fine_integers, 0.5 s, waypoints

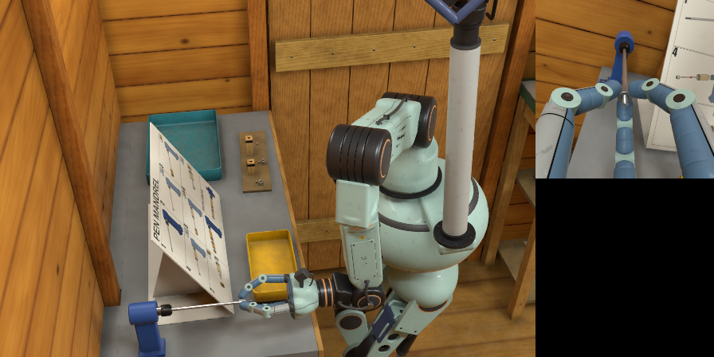R 385 309 125, 100 0 -1, 0 -96 -28, 9, tips 0 -13 146, 10 7 146, -11 6 146. Base. Camera 408 1253 1219, -6 -77 -63, -99 11 -3
38456,30852,12510,-20865,2903,-20574,926,0,-1252,14611,1041,671,14632,-1126,649,14622,0,0,0

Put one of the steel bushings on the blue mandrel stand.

39283,30836,12463,-20870,2898,-20566,0,-100,-414,14215,-153,16,13931,105,141,13915,-4,-1,0
